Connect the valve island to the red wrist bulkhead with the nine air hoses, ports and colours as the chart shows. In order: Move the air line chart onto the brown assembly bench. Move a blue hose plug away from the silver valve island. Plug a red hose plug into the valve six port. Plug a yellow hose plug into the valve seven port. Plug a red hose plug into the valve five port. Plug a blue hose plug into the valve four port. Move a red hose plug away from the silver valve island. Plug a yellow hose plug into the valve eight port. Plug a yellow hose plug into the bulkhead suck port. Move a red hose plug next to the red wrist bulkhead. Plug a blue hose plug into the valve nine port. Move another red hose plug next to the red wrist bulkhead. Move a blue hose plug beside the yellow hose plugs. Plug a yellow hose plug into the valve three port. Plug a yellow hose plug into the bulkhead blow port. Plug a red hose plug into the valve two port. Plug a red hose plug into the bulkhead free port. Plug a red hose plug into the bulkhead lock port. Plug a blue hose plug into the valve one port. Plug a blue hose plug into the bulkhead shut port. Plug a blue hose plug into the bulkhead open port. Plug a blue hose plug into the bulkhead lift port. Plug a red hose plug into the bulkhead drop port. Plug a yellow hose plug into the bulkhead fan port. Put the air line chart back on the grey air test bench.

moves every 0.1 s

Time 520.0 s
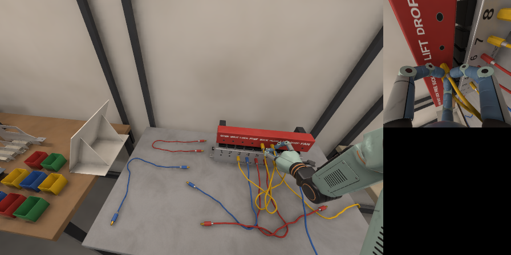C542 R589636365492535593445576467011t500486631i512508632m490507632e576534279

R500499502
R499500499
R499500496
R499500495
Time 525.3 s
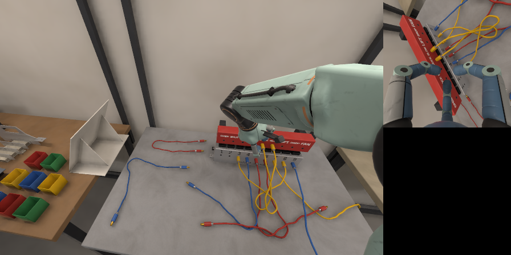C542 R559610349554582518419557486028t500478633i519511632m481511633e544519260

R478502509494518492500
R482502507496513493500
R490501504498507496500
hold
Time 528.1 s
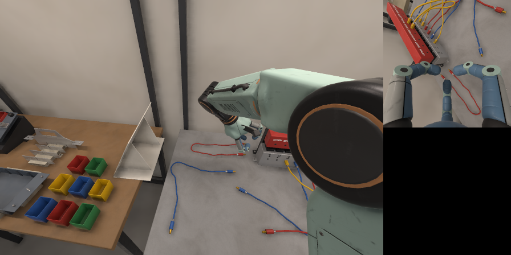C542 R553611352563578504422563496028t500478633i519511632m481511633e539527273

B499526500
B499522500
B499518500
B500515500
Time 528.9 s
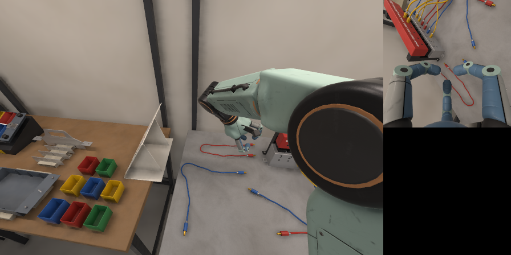C542 R553610352563578504422563496028t500478633i519511632m481511633e537527274

hold
hold
hold
R503508507
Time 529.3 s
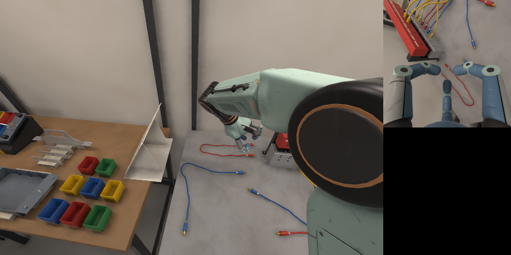C542 R553611352563578504422563496028t500478633i519511632m481511633e537527274

R506518515499501500500
R510528523498502499500
R512535529
R513538531
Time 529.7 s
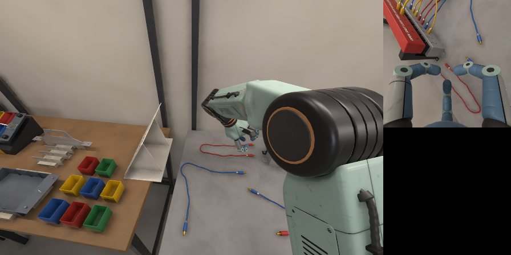C542 R558624363563577500423563496028t500478633i519511632m481511633e536535285

R513539531
R513539531501499500500
R513538532501498500500
R513538531502498500500
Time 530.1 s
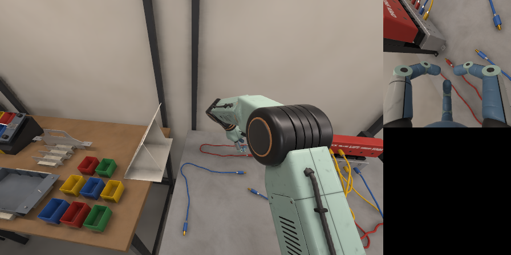C542 R564641376563577501423563496028t500478633i519511632m481511633e537550299

R514539529503498501500
R514540527
R514539522502499500500
R512534513
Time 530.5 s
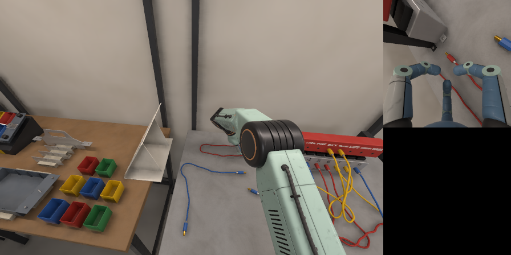C542 R569656386563578503422563496028t500478633i519511632m481511633e539566308

R509525506500500500500
R505513501
hold
R500499500
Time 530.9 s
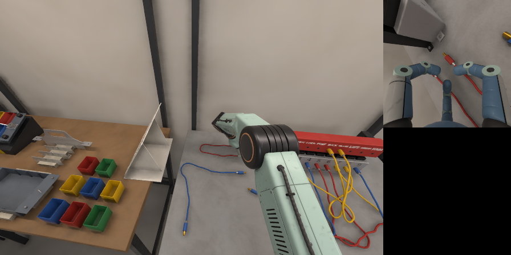C542 R572663388563578503422563496028t500478633i519511632m481511633e540571311

hold
hold
hold
R507505500500501500500
R514511501500503500500
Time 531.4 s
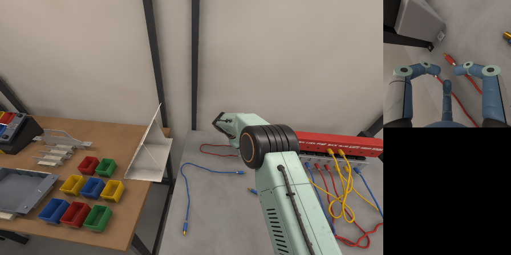C542 R573664388563578503422563497028t500478633i519511632m481511633e541572311

R518515501500505500500
R518517501500505500500
R514521500500504500500
R509522500
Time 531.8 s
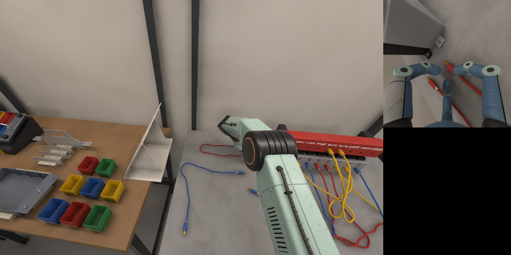C542 R580671388563578498422563502028t500478633i519511632m481511633e544579314

R505517500500501500500
R502510500
R500505500
hold
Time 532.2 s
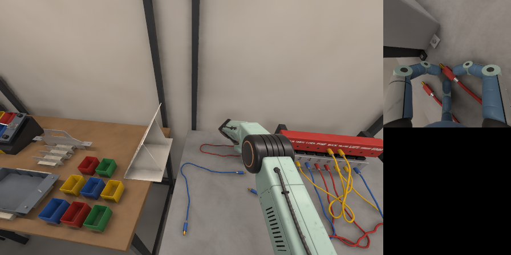C542 R581676388563578498422563503027t500478633i519509632m481510632e545583315

Ri500502501
Rm500502501
Ri500503501
Rm500503501
R501503500500500499500t500506500i496500501m504500501
R499502499m504499501
R497502498i496499500m505499500
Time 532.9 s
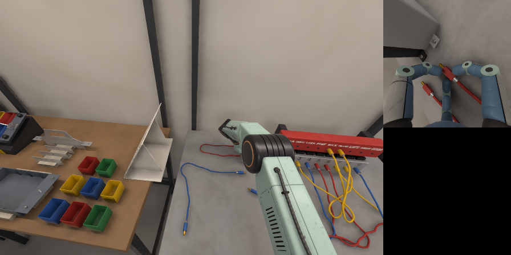C542 R581676388563578498422563503022t500482633i517508633m483509633e545583315

R498504499t500501499i497500499m503500499
R499505499t500506496i491497495m509496494
R500505499t500507496i490497494m510496494
Rt500503498i495500498m505499498
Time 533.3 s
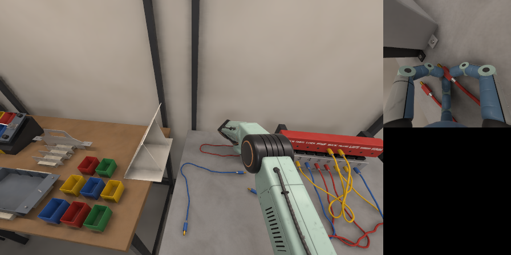C542 R581676387563578498422563503015t500484631i514506631m486506631e545582315

R500502500i495500498
R500498500t500502500i494499497m507499496
R501494500i493499496
R500489500t500502500i492498495m508498495
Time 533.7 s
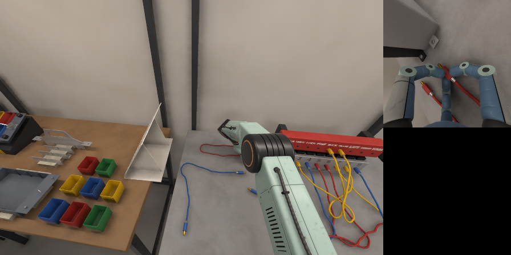C542 R580676387563578498422563503013t500487630i514506631m486506632e544581314

R500486500i491498495m509497495
R500486500t500502499i490497494m510496494
R500491500t500501500i491498495m509497495
Ri492499495m508498495
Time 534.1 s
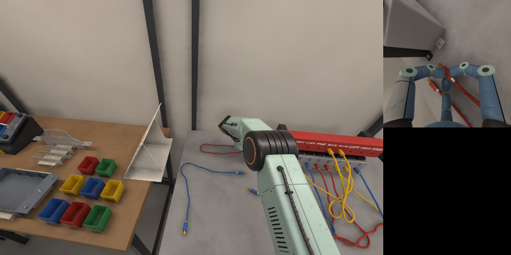C542 R581670387563578498422563503012t500488630i514505631m486506632e544578313

Rt500499501i493499496m507499496
Ri494500496m507500496
R499498499i492499495m508499495
R494491495500499498500t500503499i488497492m512497492
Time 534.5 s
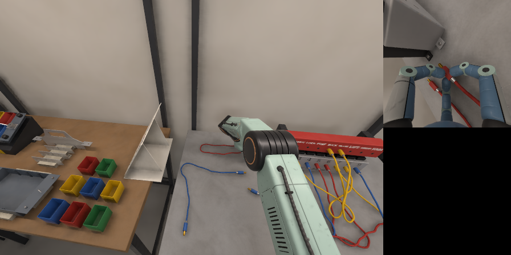C542 R580670387563578498422563503013t500487630i514506631m486506632e544578313

R487482490500498495500t500504498i486496491m514495490
R478472483499496492500i486496490
R471464477499495490500
R467461474500494489500t500503499m514496490
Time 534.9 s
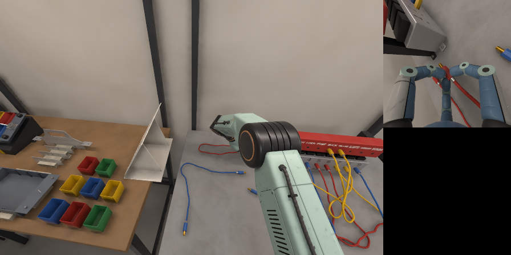C542 R572658380571570501430571498012t500488630i514506631m486506632e538566308

R466462475501493489500t500502500i486496491
R465463475501492490500
R463465474501492491500
R462468474501492492500t500501500m514497490
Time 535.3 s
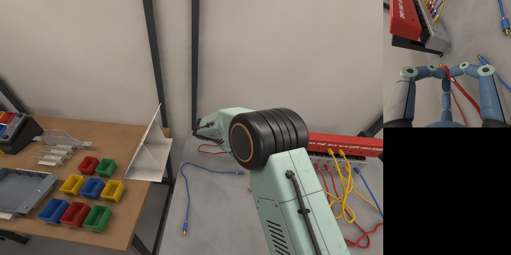C542 R557641370580559512442581492012t500489630i514506631m486506632e528551297

R460469474501491492500t500501501i486497491
R460471473501491493500t500500501
R461472472501491493500m514497491
R460472471501490493500i487498492m513498492
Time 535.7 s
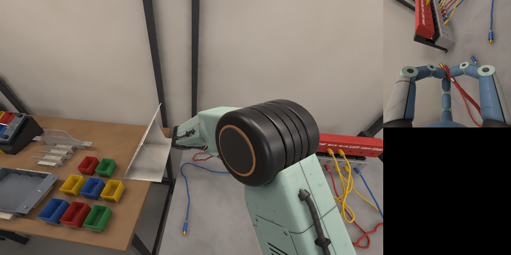C542 R541630360583550524451586487012t500489630i514506632m486506632e520540285

R460473471502489494500
R461474471502489494500t500499501m513498491
R462476469502490495500
R462477469503490495500t500499502
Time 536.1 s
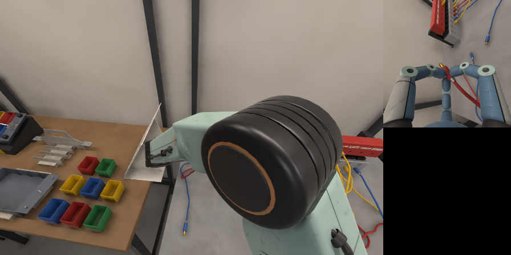C542 R524617347582541540463591482012t500488630i514506632m486506632e514533273

R463479470502490495500i487498491
R470484475501492497500t500500501i486498491m514498491
R478489482501495498500i487498491m513499491
R489494491i487498492
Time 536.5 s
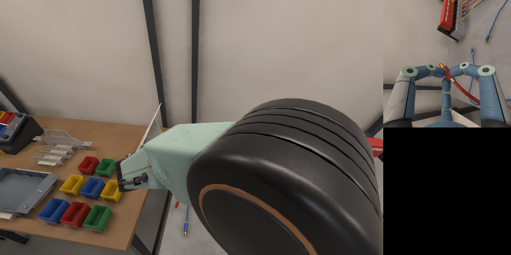C542 R509609336578535552470594481013t500487631i514506632m486506632e511529264

R497498498500499499500i488498492
Rt500500501m512499492
Rm512498492
Rm513497491
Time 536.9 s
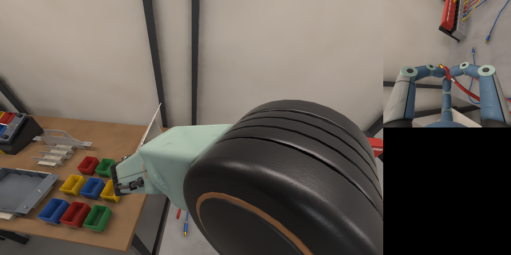C542 R507608335577534554472594480013t500487632i514506632m486507632e511529263

Ri487499492m512497492
hold
Ri488499492m512498492
hold
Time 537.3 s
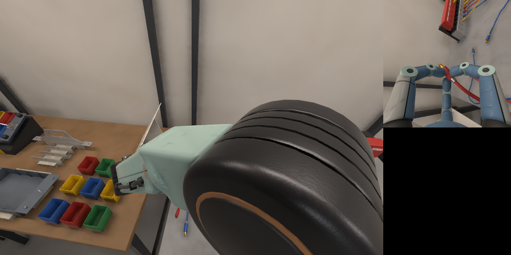C542 R507608335577534553472594480014t500487632i514506632m486507632e511529263

Rt500499500m511498492
hold
hold
Rt500501499i486499491m513496491
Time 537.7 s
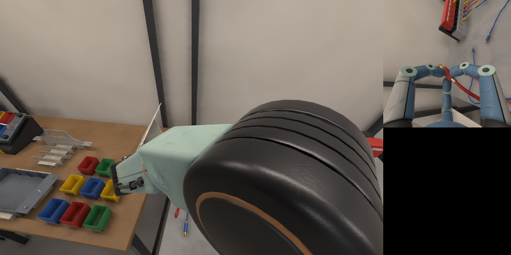C542 R507608335577534553472594480014t500486632i514506631m486508631e511529263

Rt500503498i485498490m515495489
Rt500504498i484498489m516495489
Rm516494488
Ri483497489
